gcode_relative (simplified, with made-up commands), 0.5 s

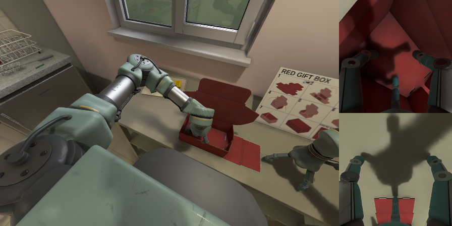R 460 -360 27, 0 -7 -100, -89 46 -3, 142, tips 0 -82 147, 71 41 146, -71 41 147. L 445 39 26, 31 -6 -95, 93 -19 32, 84, tips 0 50 146, 44 -25 147, -43 -25 147. Base. Head 27 52. Camera 89 34 595, 55 29 -78, 46 -89 0

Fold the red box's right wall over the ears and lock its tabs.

T1 G91 G1 X-0.5 Y12.3 Z-3.2
T2 G91 G1 X0.0 Y0.0 Z0.0 A0.0 B0.0 C0.0 S92.6
